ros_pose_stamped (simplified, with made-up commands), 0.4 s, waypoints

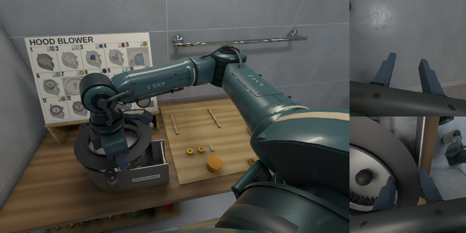R 389 -105 946, 1 1 -100, -97 23 0, 40. L -144 375 396, -42 -10 -90, -75 59 29, 41. Base. Head -40 40. Camera 95 -54 1313, 59 -49 -64, -64 -77 0
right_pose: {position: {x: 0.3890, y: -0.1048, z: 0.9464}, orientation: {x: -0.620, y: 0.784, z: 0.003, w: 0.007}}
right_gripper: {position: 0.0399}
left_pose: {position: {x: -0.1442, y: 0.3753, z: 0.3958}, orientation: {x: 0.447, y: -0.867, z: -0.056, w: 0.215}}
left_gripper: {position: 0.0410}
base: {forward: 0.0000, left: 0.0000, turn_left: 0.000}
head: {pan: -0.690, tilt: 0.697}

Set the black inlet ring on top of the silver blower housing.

right_pose: {position: {x: 0.3890, y: -0.1048, z: 0.9388}, orientation: {x: -0.620, y: 0.784, z: 0.001, w: 0.008}}
right_gripper: {position: 0.0281}
base: {forward: -0.0002, left: 0.0001, turn_left: 0.000}
